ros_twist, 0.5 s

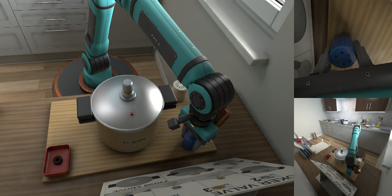R 848 49 40, 0 0 -100, -100 -6 0, 44. Camera 1046 -265 614, -55 37 -75, 50 86 6

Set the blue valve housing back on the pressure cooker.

twist: {linear: {x: -0.019, y: -0.017, z: 0.136}, angular: {x: 0.00, y: -0.01, z: -0.19}}
gripper: {position: 0.035}
